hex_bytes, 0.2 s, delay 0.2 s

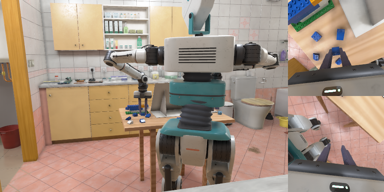R 437 330 1250, 0 100 0, 78 0 63, 46. L -13 427 1502, 0 100 0, 99 0 -17, 30. Base. Camera 475, 0 19 98, 100 1 0

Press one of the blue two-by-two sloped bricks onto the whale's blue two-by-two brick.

800800800800800800A3C9B36CC71A7EF803B08FFF800800800
